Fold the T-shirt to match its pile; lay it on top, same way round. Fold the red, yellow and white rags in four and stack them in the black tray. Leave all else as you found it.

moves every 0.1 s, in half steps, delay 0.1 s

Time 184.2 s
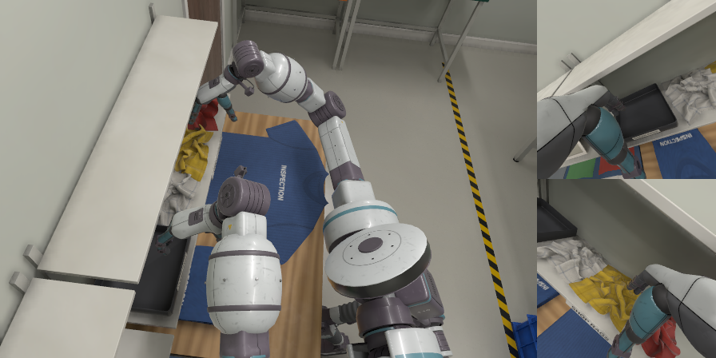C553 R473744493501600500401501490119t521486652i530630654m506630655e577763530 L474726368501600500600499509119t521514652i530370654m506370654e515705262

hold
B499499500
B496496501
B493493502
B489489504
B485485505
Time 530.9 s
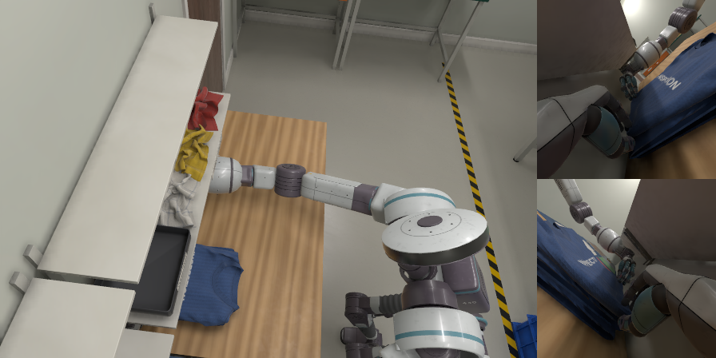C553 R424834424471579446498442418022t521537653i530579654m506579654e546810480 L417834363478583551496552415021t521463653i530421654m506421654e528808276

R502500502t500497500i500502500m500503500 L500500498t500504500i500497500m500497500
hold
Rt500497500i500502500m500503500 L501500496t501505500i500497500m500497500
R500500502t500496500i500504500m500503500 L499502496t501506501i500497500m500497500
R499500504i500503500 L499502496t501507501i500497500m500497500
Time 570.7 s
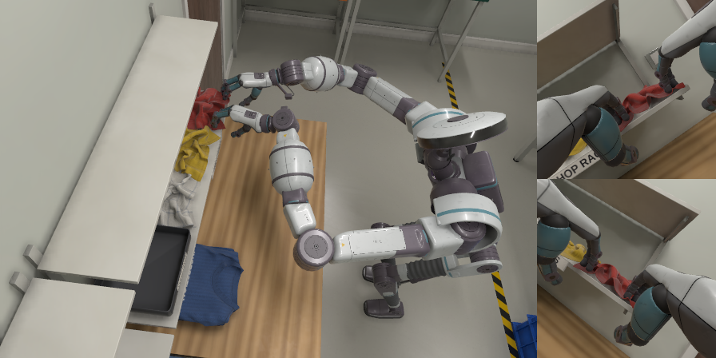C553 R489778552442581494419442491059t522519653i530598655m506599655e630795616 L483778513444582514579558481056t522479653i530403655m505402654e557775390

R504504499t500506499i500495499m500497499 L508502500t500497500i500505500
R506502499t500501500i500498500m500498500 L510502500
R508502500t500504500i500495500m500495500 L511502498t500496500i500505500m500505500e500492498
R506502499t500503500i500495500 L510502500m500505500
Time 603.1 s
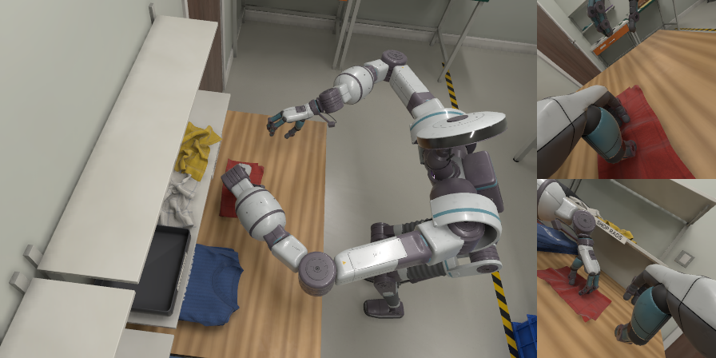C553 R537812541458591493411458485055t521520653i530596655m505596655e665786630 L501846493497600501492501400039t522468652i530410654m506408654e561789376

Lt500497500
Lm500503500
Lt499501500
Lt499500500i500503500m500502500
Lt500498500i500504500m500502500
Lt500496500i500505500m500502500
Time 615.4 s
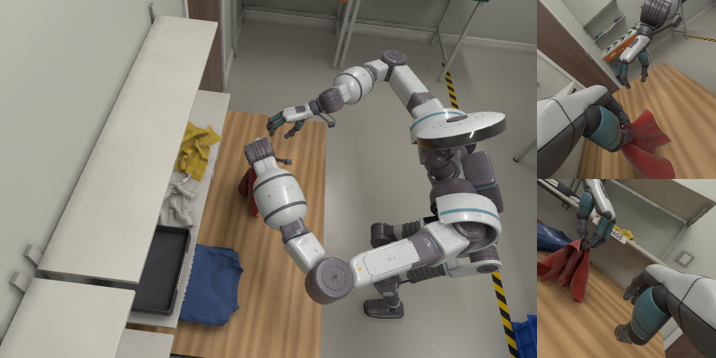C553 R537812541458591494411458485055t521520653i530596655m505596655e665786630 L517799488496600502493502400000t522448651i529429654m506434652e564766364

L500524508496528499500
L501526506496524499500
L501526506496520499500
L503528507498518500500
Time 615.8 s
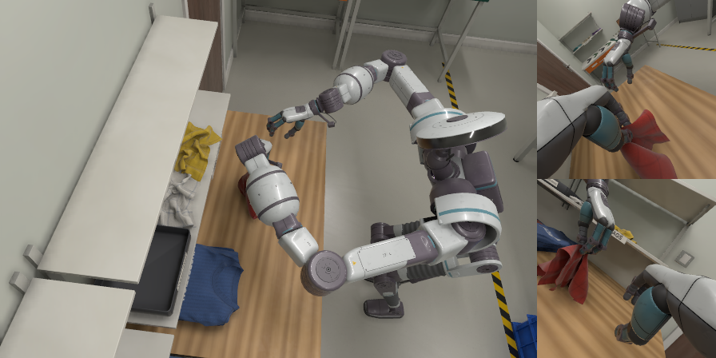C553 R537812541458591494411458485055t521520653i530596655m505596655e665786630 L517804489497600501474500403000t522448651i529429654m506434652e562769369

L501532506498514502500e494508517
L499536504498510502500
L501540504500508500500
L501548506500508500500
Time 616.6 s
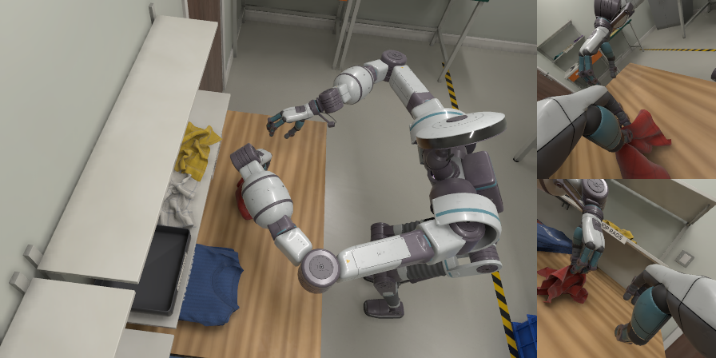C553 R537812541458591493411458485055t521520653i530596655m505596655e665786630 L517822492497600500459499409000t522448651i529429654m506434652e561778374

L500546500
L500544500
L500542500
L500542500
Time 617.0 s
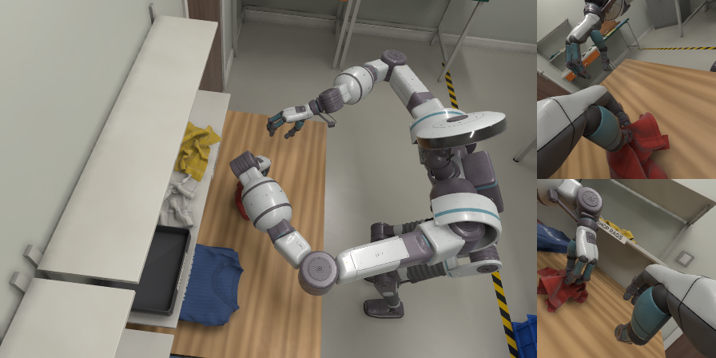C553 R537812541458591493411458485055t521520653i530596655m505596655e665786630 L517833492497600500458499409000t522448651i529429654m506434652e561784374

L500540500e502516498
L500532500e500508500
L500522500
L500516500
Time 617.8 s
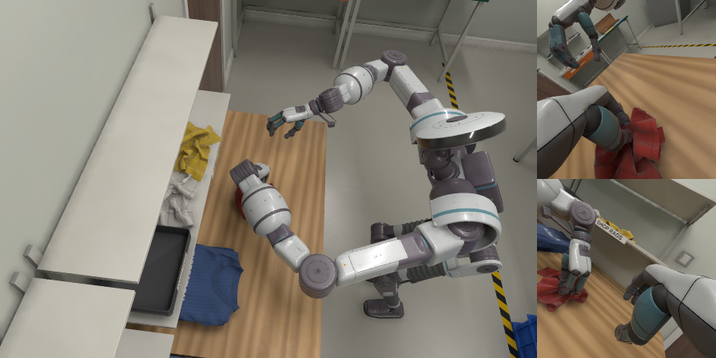C553 R537812541458591493411458485055t521520653i530596655m505596655e665786630 L517842492497600501458499409000t522448651i529429654m506434652e562788374

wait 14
Lm500503499
Lt501486494i500514495m500502499
Lt500497499i501507498m500498501
Lt499506502i501500500m500494502
Lt499508502
Lt499511502i500496501m500494502
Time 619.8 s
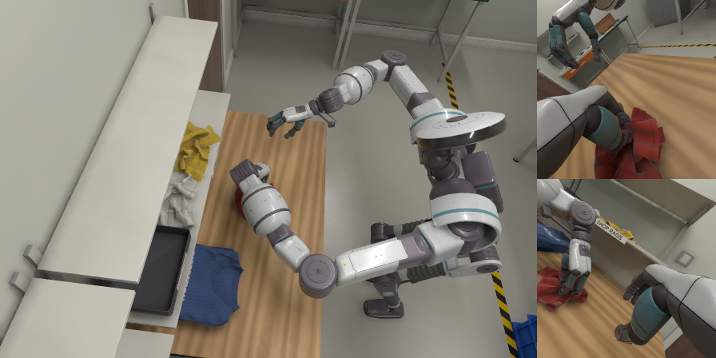C553 R537812541458591493411458485055t521520653i530596655m505596655e665786630 L517842492496600500458499409000t522450652i530430654m506431653e562788374

Lt500507501
Lt500503500i500498500m500498500
Lt500499500
Lt500501500i500498500m500498500
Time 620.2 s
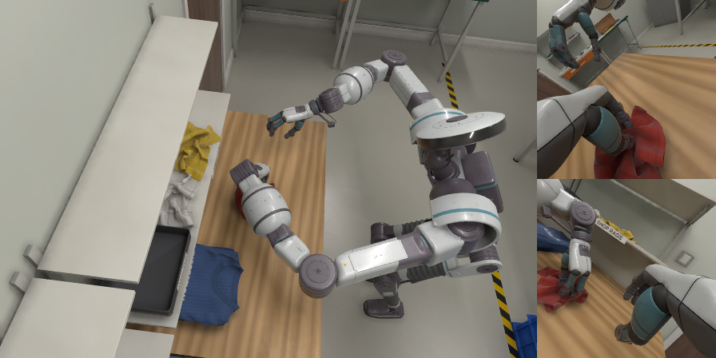C553 R537812541458591493411458485055t521520653i530596655m505596655e665786630 L517842492496600500458499409012t521458653i530426655m506426654e562788374

L500498500i500498500
hold
hold
Lt500502500i500498500m500498500
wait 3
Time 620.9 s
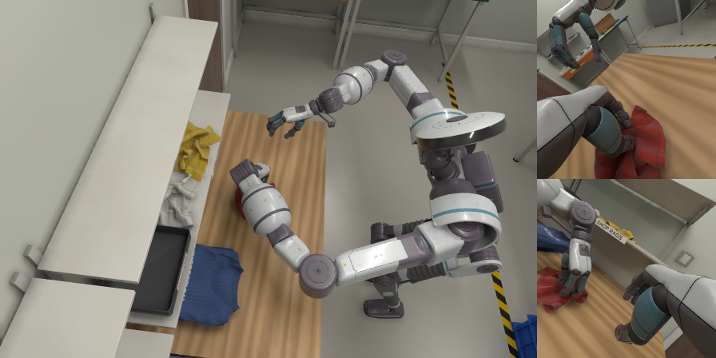C553 R537812541458591493411458485055t521520653i530596655m505596655e665786630 L517842492496600500458499409018t521461654i530423655m506423655e562788374

L500498500t500502500i500498500m500498500
Lt501500500i499500500m500499500
L500496500t501503500i500497500m500497500
Lt501500500i500499500m500499500
L500496500t500504500i500496500m500497500
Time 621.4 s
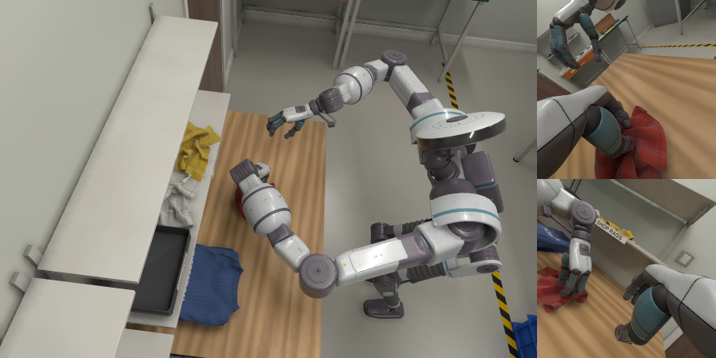C553 R537812541458591493411458485055t521520653i530596655m505596655e665786630 L517842492497600500458499409020t521462654i530422655m506422655e561788374

Lt500501500i500499500m500500499
L500494500t500504500i500497500m500497500
L500490498t500500499i500501500m500499500
R500500498 L501478496t500504500i500497500m500496501
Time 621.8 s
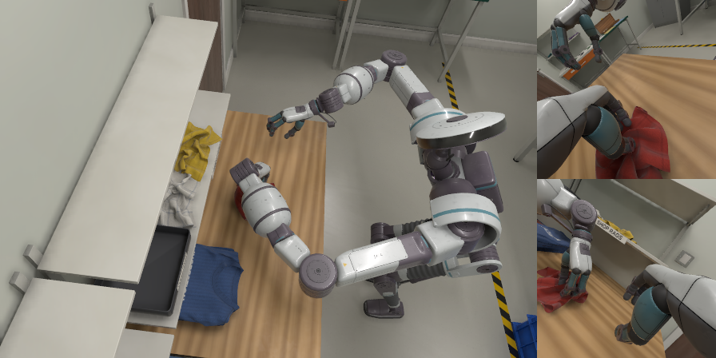C553 R537812541458591493411458485055t521520653i530596655m505596655e665786630 L517841492497600500458499409026t521465654i530419655m506419654e561787374

L503468497t500501500i500499500m500499500
R499500496 L503462495t500504500i500496500m500496500
R499500496 L504460493t500501500i500499500m500499500e500476492
R499500496 L502464492t500504500i500496500m500496500e499474494
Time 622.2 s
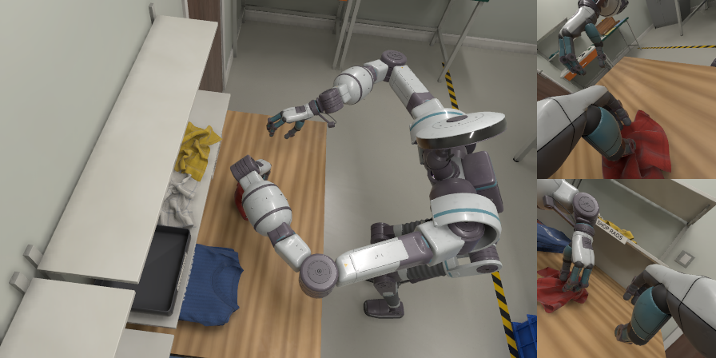C553 R537812540458591493411458485055t521520653i530596655m505596655e665786630 L518835491496600501458499409030t521467653i530417655m506417654e561785373

R499500494 L502470492t500501500i500499500m500499500
R499500494 L504474493500498500500t500504500i500496500m500496500
R499500494 L504476491500496500500t500501500i500499500m500499500
R499498494500498498500 L503476488500494500500t500504500i500496500m500497500
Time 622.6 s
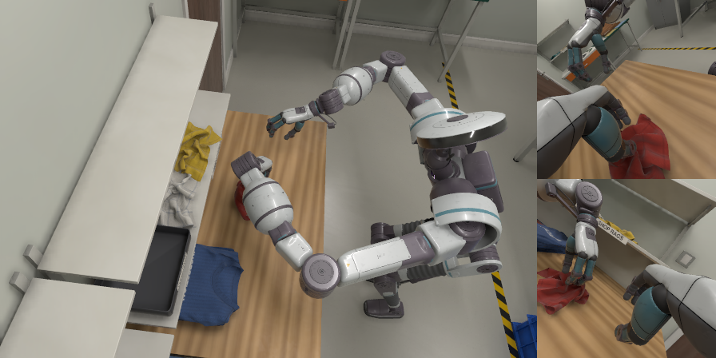C553 R537812539458591493410458485055t521520653i530596655m505596655e663787629 L518827489496600501459499409037t521471653i530413655m506413655e562780370

R499498494501498496500 L503476486500492498500t500501500i500499500m500499500
R498498491501498496500 L503478486502490498500t500504500i500496500m500496500
R498498491501498496500 L503478486502488500500t500501500i500499500m500499500
R498498491501498494500 L502478482500486500500t500504500i500497500m500497500
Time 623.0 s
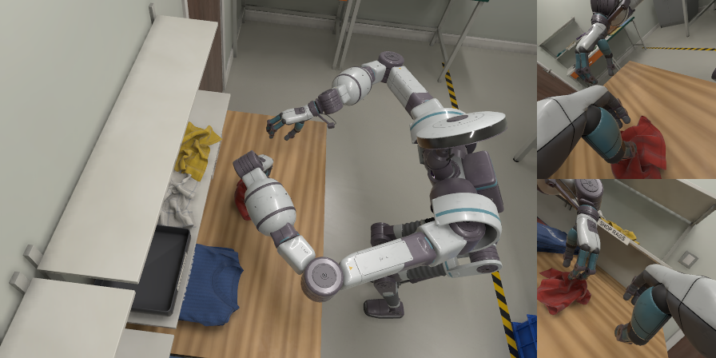C553 R537811537460592493410460484055t521520653i530596655m505596655e661787629 L519823486497600501464500407042t521473653i530411655m506411655e563779367

R498496489501498494500 L504478480502484498500t500501500i500500499m500499500
R496496489501498494500 L504480480502482498500t500503500i500498500m500497500e512484466
R496498489501496494500 L505482479502480498500t500501500i500499500m500499500e515482462
R497498487502496492500 L505482479502476498500t500502500i500498500m500498500
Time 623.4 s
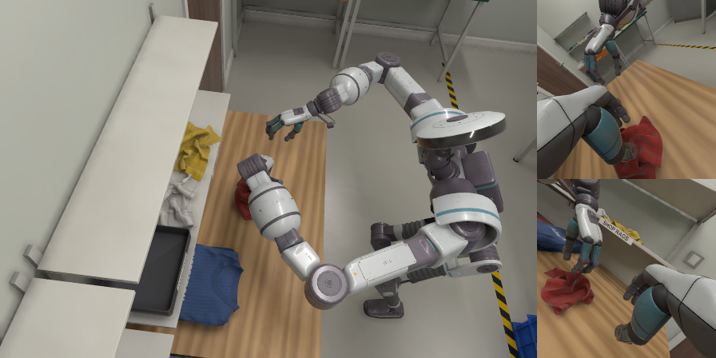C553 R537811535465593493408464482055t521520653i530596655m505596655e657788628 L520817482497600501477501403047t521476653i530408654m506407655e566775359

R497496487502496492500 L503480476504474501500i500499500m500499500
R497496485502496490500 L503482476504474501500t501502500i500498500
R497494485502496490500 L506484475504472499500i500499500
R495494485502494490500 L506486473502470498500i500498500m500499500
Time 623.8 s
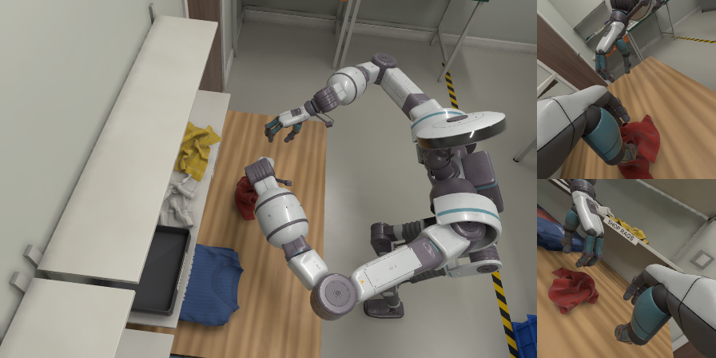C553 R536810532471596494407470478055t521520653i530596655m505596655e651789626 L521813477497600503497503400051t521477653i530407654m506406655e570773350

R495496485503494488500 L505486470502470498500t500501500i500499500e524480456
R496496483505494489500 L504486472504468499500t500501500i500499500m500499500
R495494485505496489500 L505486470504466499500
R496494483503496488500 L505488468504464501500t500501500i500499500m500499500
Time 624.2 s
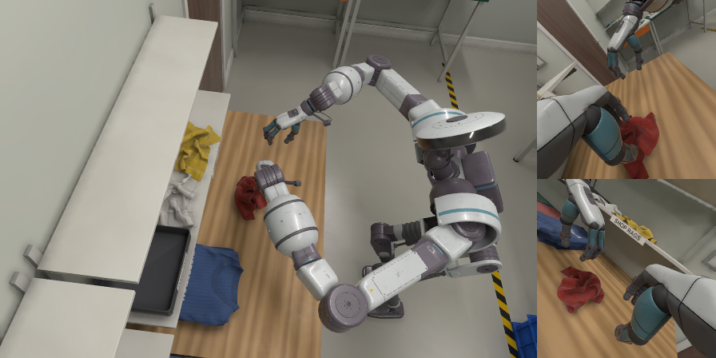C553 R536810529479598495406479474055t521520653i530596655m505596655e644789624 L522810471497600505521505402053t521478653i530405654m506405655e576769340

R496494481503494488500 L505490466504462501500
R496496483503494488500 L507492469504464499500t500502500i500499500m500499500
R495494485503494488500 L504494472504468499500e526484467
R497496487502496490500 L503496478502476500500t500501500e517488479
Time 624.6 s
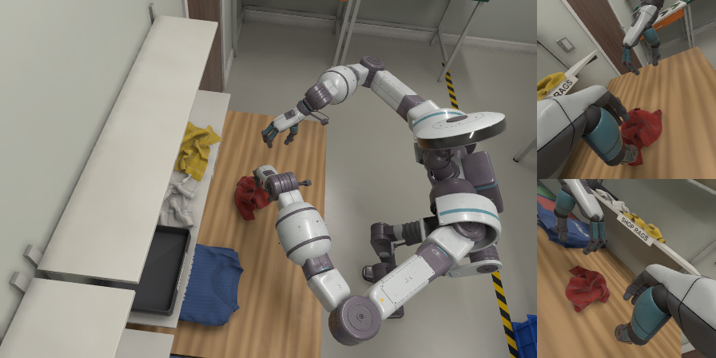C553 R535808525488599496406487469055t521520653i530596655m505596655e636789620 L523808464496600507547508412055t521480653i530405654m506404655e582766332

R498498491501496494500e483492494 L503496486502484500500e513494487
R499500496501498496500 L502502492502490500500
L501498496500496500500
hold
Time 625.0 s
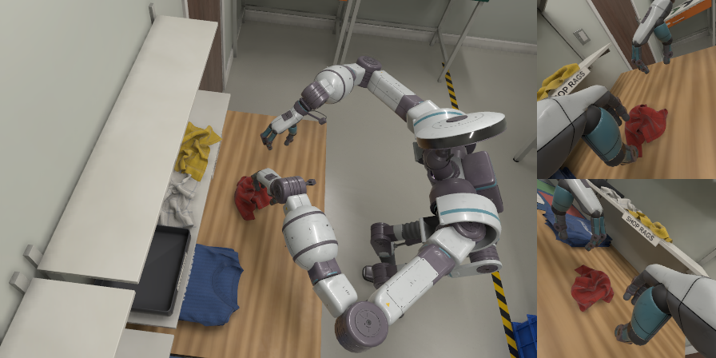C553 R535808523492600497406491467055t521520653i530596655m505596655e634788620 L524807462495600508556509418055t521480653i530404654m506404655e584765330

hold
L494508501503494503500
L487516501505488507500
L482528500508482510500
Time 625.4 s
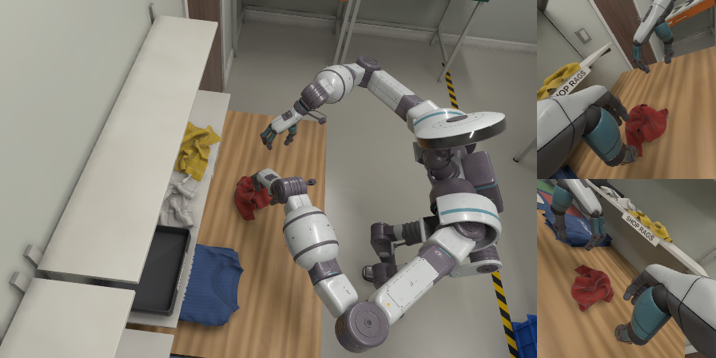C553 R535808523492600497406492467055t521520653i530596655m505596655e634788619 L523808461494600508558510419055t521480653i530404654m506404655e584766330

L475534501511476513500
L471542500515472516500
L469544501515470518500
L471546502515470516500
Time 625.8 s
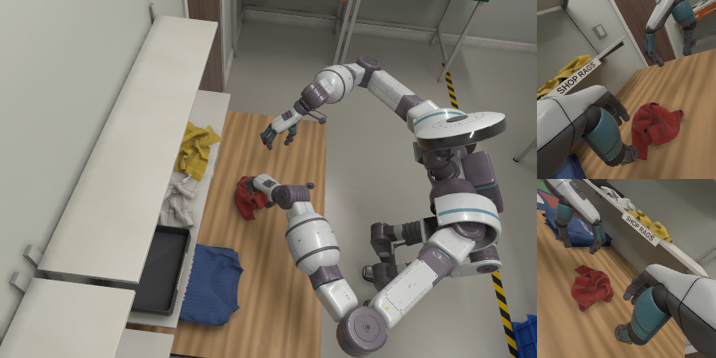C553 R535808523492600497406492467055t521520653i530596655m505596655e634788620 L517816462482597514571523433056t521480653i530404654m506404655e586775328

L471544502513472515500e501550504
L475544503511476515500e501550504
L479542503510480512500t500499500e501550506
L483542502506484510500e501546506
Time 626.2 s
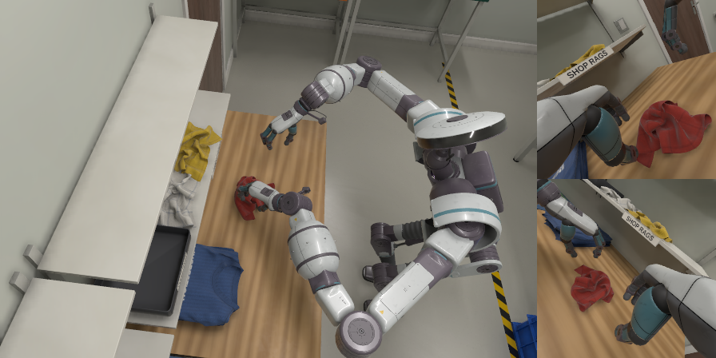C553 R535808523492600497406492467055t521520653i530596655m505596655e634788620 L511825462470593518579536450056t521480653i530404654m506404655e586785330

L483538502505488507500e501538506
L487536501503494505500e500528508
L489534502
L491532502
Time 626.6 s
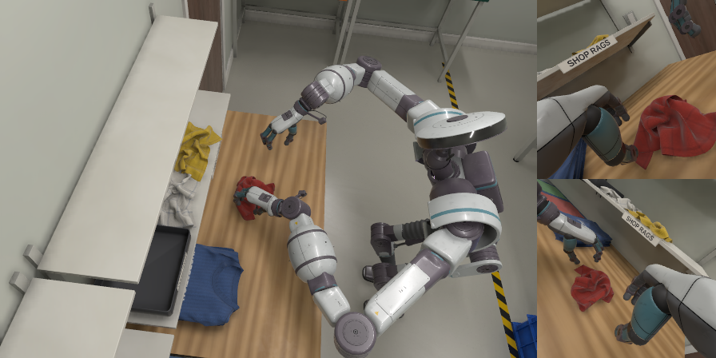C553 R535808523492600497406492467055t521520653i530596655m505596655e634788620 L507833463465592519581540457055t521479653i530404654m506404655e585792331

L494532501
L496526501
L497522503
L500516502
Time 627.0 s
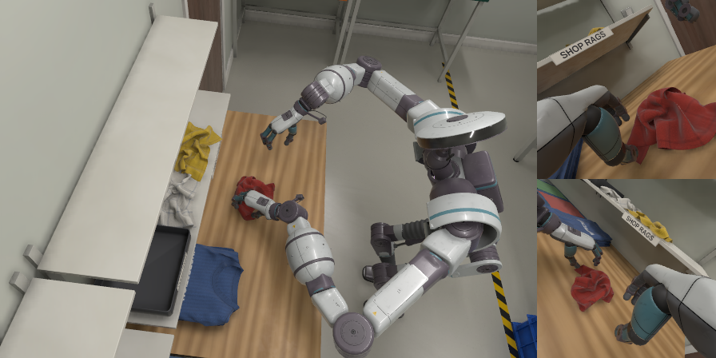C553 R535808523492600497406492467055t521520653i530596655m505596655e634788620 L506840463464591519581540457055t521479653i530404654m506404655e586795332

L500510502
hold
hold
L500500500500498500500
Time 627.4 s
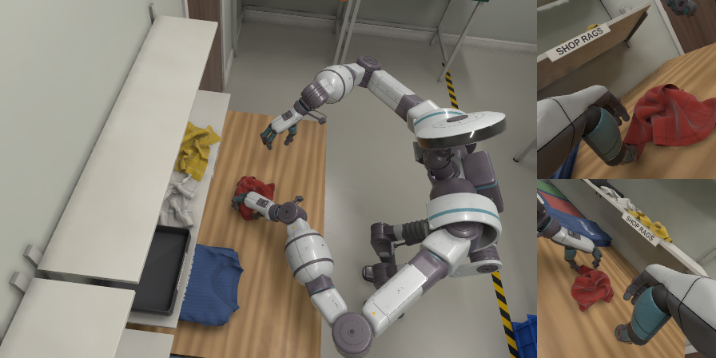C553 R535808523492600497406492467055t521520653i530596655m505596655e634788620 L506842463464591519581540457055t521479653i530404654m506404655e586796333

hold
hold
L500506500
L500510500
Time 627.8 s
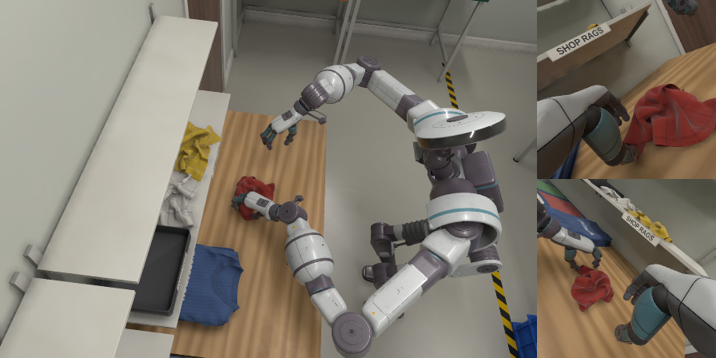C553 R535808523492600497406492467055t521520653i530596655m505596655e634788620 L506842463464591519581540458055t521479653i530404654m506404655e586796333

L500508500
hold
L498506500t500501500
Lt500502500
hold
L502506498t500502501
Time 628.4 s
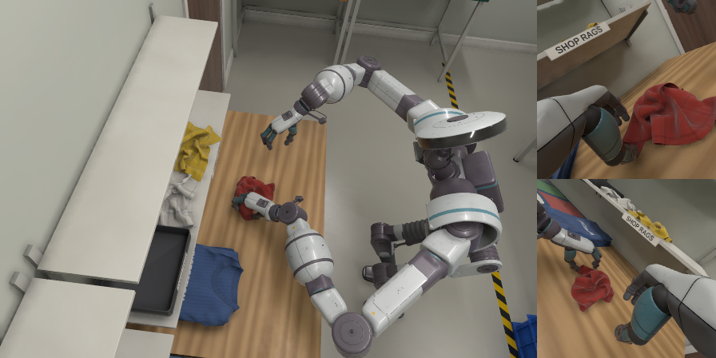C553 R535808523492600497406492467055t521520653i530596655m505596655e634788620 L506842463464592519581540458054t521478653i530404654m506404655e586797333

L507506497e503498495
L511504496t500503501e504496493
L517504496t500505501
L522504495t500506500
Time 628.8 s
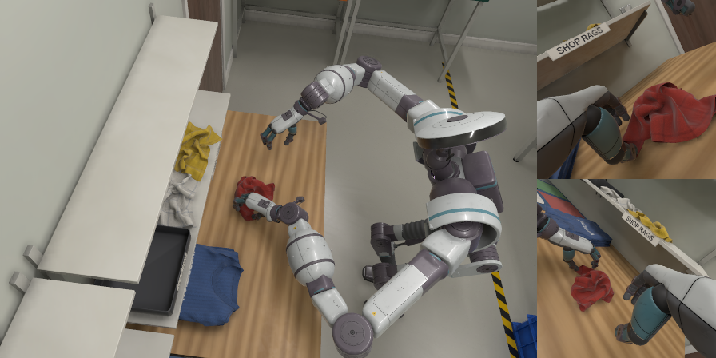C553 R535808523492600497406492467055t521520653i530596655m505596655e634788620 L508842463464591519581540458052t521476653i530404654m506404655e586796332

L524506493t500507500
L525506491
L525506491t500507500
L524506493
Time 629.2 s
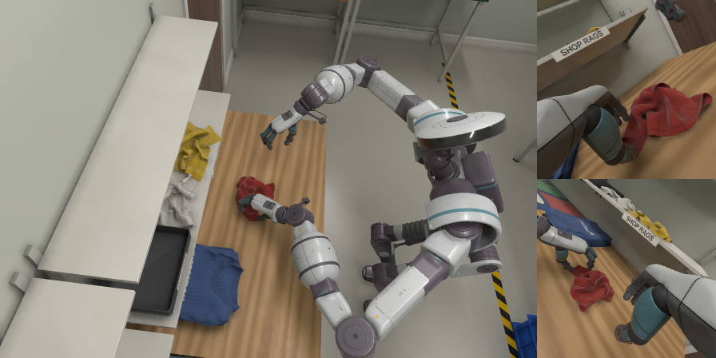C553 R535808523492600497406492467055t521520653i530596655m505596655e634788620 L513842461464591519581541458053t521477653i530404654m506404655e588797330

L526506494t500508501
L526506492
L526506492t501508501e511498486
L524506493t501508501e508496490
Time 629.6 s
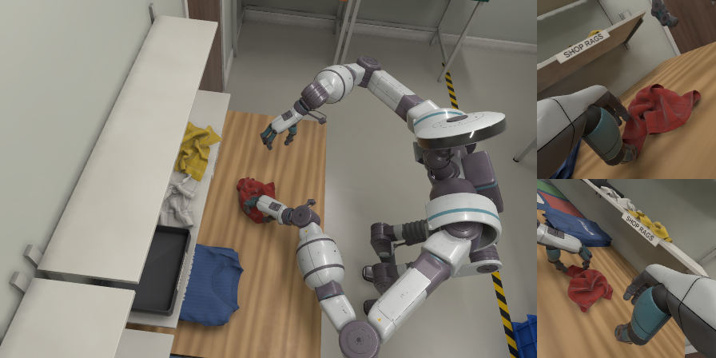C553 R535808523492600497406492467055t521520653i530596655m505596655e634788620 L518842460464591519581541458053t521478653i530404654m506404655e591798327

L524506493t501509501
L526508494
L526508492
L524508493
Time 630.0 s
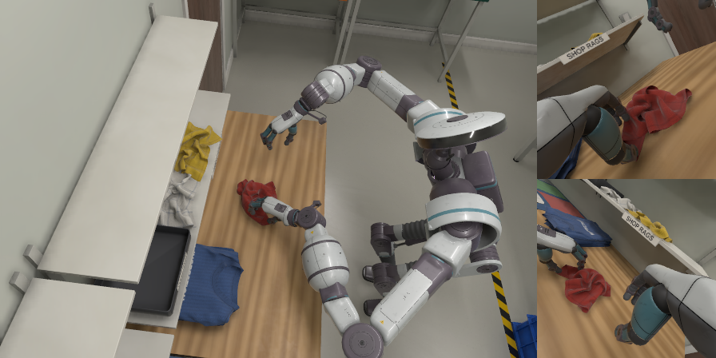C553 R535808523492600497406492467055t521520653i530596655m505596655e634788620 L523842459464591519581541458054t522478654i530404654m506404655e593797325

L518508494t500509500
L515508495
L511508496
hold
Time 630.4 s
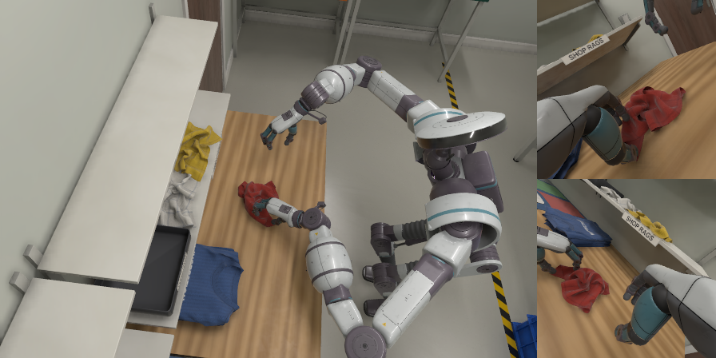C553 R535808523492600497406492467055t521520653i530596655m505596655e634788620 L527842458464591519581540458054t522479653i530404654m506404655e595797323

L502508498t499509500
hold
Lt499510500
R498502498
R492504488500498500500
R485508476500496498500i500501500
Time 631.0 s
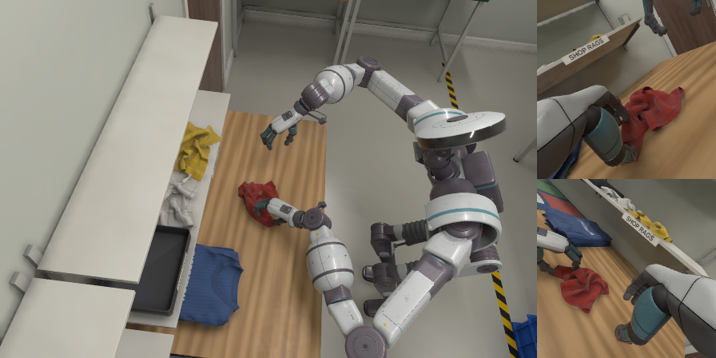C553 R535808523492600497406491467055t521520653i530596655m505596655e634788619 L527842458464591519581540458055t521479653i530404654m506404655e595797323

R476514460503494497500
R469518448503492497500 Lt499509501
R463524438503490497500
R460526434501490496500t500499500m500501500
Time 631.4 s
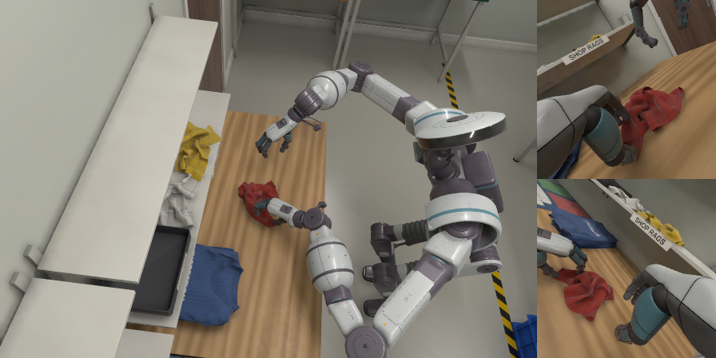C553 R529812512495600498408495461056t521520653i530596655m505596655e621792612 L527842458464592519581540458055t521480653i530404654m506404655e595797323

R462528434501490496500
R463528438503490497500e443510454
R466528443503492497500e450508458
R470530450500494498500e459512462
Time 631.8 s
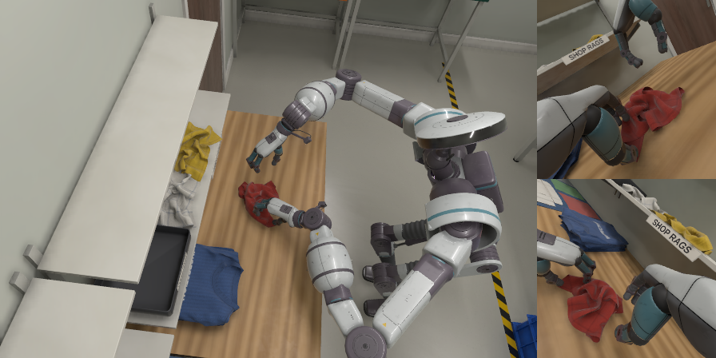C553 R521818498499600500411499455057t521519653i530596655m505597655e609794601 L527842458464592519581540458055t521480653i530404654m506404655e595797323

R473530457500494498500
R475532464
R480532471500496500500
R484532478
